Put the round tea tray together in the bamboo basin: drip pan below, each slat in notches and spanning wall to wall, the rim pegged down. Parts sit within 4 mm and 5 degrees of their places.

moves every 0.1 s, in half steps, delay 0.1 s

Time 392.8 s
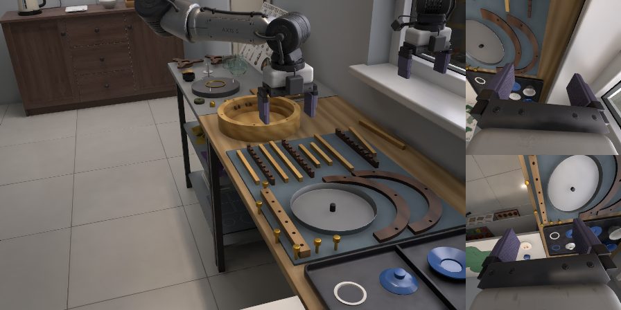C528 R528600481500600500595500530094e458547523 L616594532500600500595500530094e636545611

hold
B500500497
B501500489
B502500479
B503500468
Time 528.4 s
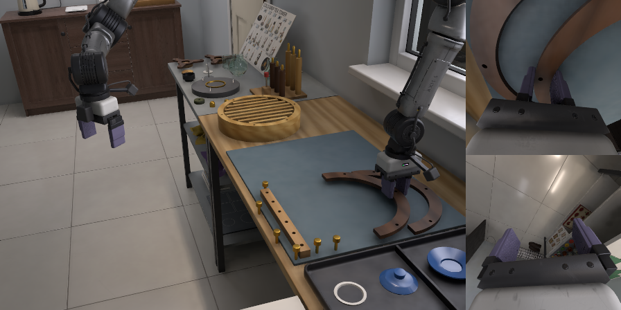C528 R417621503500600500584500446094e405569584 L598659499500600500404500470029e621532509

L480426553
L471446578
L463472595
L461490602
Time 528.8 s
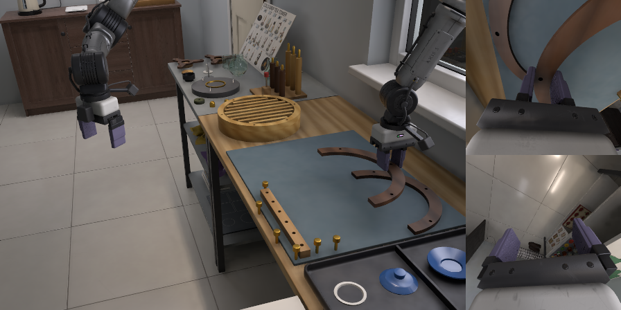C528 R417621503500600500584500446094e405569584 L594644511500600500405500470029e627524513

L460500604
L462500604
L464500603
L464500603
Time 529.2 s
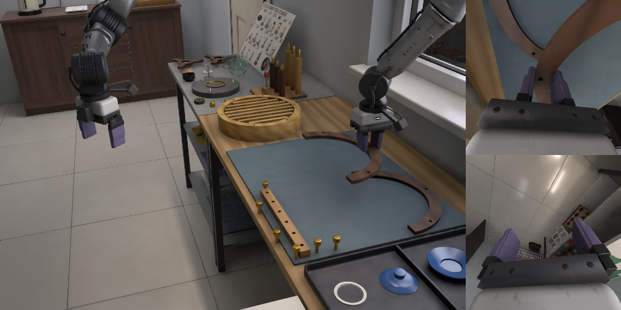C528 R417621503500600500584500446094e405569584 L585644533500600500405500470029e626531514

L462500604
L461500602
L461500602e479568517
L462500604e475574523
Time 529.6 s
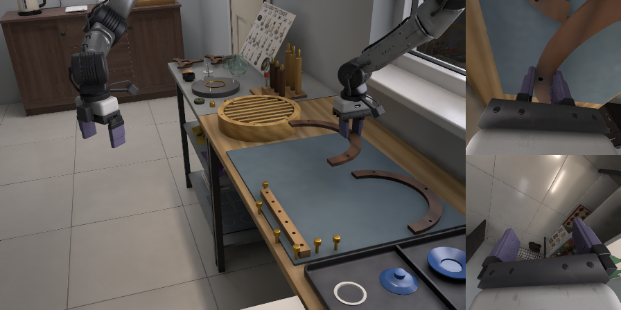C528 R417621503500600500584500446094e405569584 L577644555500600500405500470029e623544518

L462500604
L462500604
L461500602
L461500602
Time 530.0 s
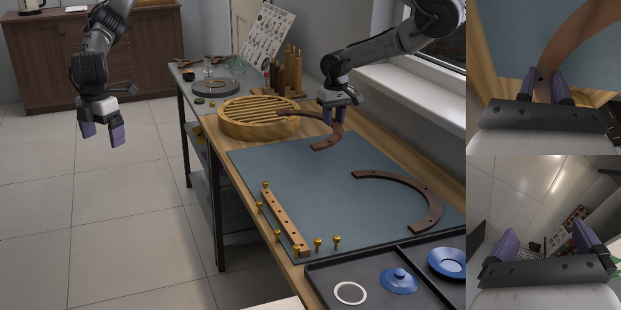C528 R417621503500600500584500446094e405568584 L569644577500600500405500470029e617561526

L464500603
L464500603
L462500604e459568570
L461500602
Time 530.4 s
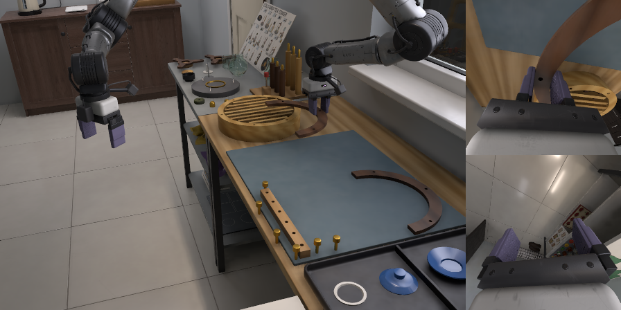C528 R417621503500600500584500446094e405568584 L561644598500600500405500470029e610576541

L461500602
L464500603
L464498603
L463500597
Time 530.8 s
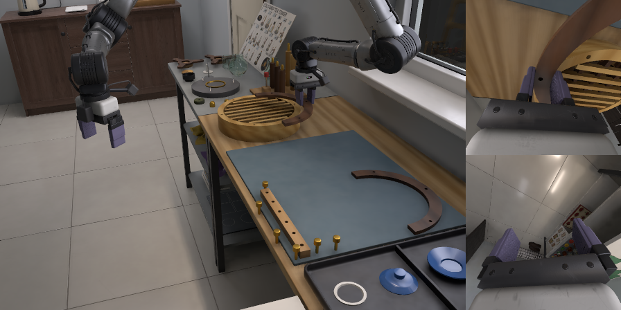C528 R417621503500600500584500446094e405568584 L553644620500600500405500470029e601587559

L470510577
L480520551
L492520523
L499516507e487506501
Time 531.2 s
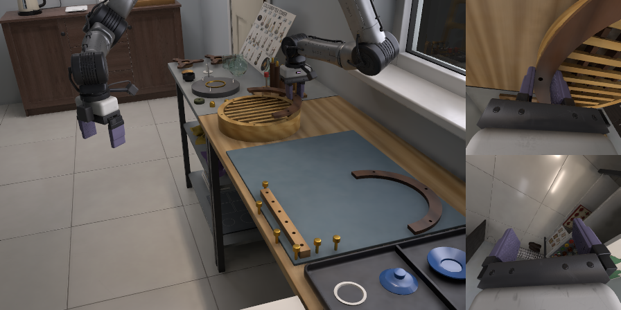C528 R417621503500600500584500446094e405568584 L547647635500600500405500470029e595590570

hold
L499504498
hold
hold
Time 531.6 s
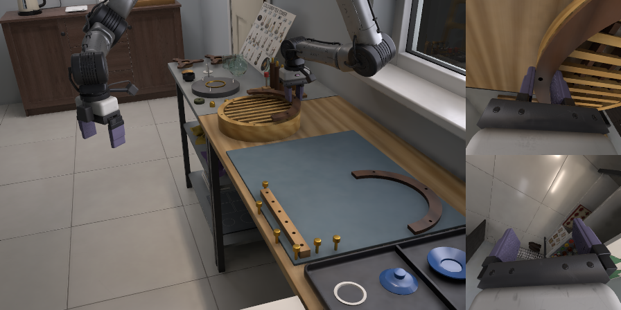C528 R417621503500600500584500446094e405568584 L547649635500600500405500470029e594591569

hold
L498502501
L498506501
L498510501
L498512501
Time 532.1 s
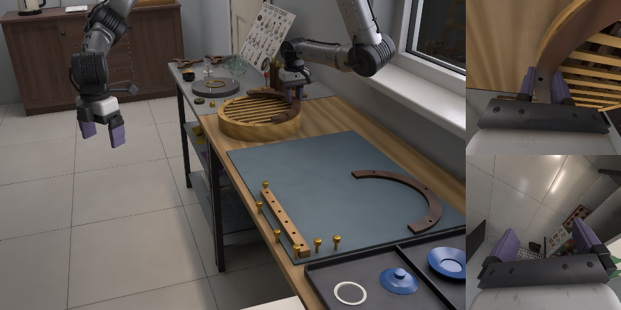C528 R417621503500600500584500446094e405568584 L547650635500600500405500470029e594591569

L498510501
L500508500
hold
L502502499500500500511
